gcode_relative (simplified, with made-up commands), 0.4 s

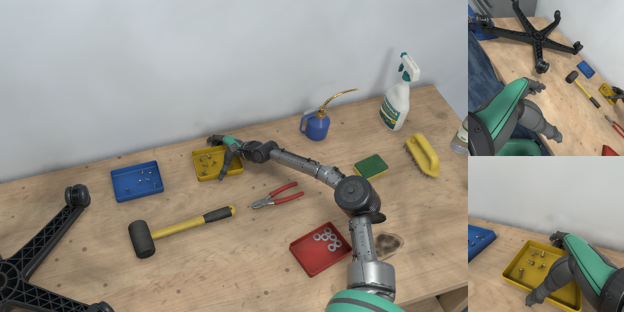R 648 -587 23, 45 35 -82, 70 -71 8, 96, tips 20 -23 119, 21 120 115, 3 101 123, -13 99 120, -28 117 92. L 424 21 248, 0 -81 -59, -90 -26 36, 96, tips 15 12 123, 21 -106 124, 4 -106 125, -13 -107 122, -28 -104 102. Camera 181 225 1294, 26 -54 -80, -89 -46 2

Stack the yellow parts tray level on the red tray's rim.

T1 G91 G1 X-1.0 Y-0.3 Z11.2
